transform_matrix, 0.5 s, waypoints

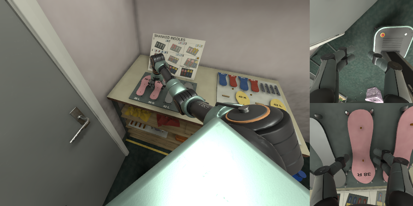R 611 -428 893, 4 -4 -100, 83 55 1, 57, tips 0 -37 145, 12 37 147, -12 37 147. L 207 290 774, -3 13 -99, -11 -99 -12, 30, tips 0 24 145, 12 -23 147, -12 -23 147. Base. Head -36 52. Camera 113 -45 1512, 50 -36 -79, -59 -81 0
right matrix: -0.552 0.833 0.036 0.611 0.832 0.553 -0.037 -0.428 -0.051 0.010 -0.999 0.893; gripper: 0.057; thumb: 0.000 -0.037 0.145; index: 0.012 0.037 0.147; middle: -0.012 0.037 0.147
left matrix: 0.994 -0.108 -0.027 0.207 -0.104 -0.987 0.125 0.290 -0.041 -0.122 -0.992 0.774; gripper: 0.030; thumb: 0.000 0.024 0.145; index: 0.012 -0.023 0.147; middle: -0.012 -0.023 0.147
base: 0.000 0.000 0.000
head: -0.630 0.908

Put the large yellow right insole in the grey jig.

right matrix: -0.552 0.833 0.035 0.611 0.832 0.553 -0.037 -0.428 -0.050 0.009 -0.999 0.901; index: 0.012 0.036 0.146; middle: -0.012 0.036 0.147
left matrix: 0.994 -0.108 -0.027 0.207 -0.104 -0.987 0.125 0.290 -0.040 -0.122 -0.992 0.774; index: 0.012 -0.023 0.146; middle: -0.012 -0.023 0.146
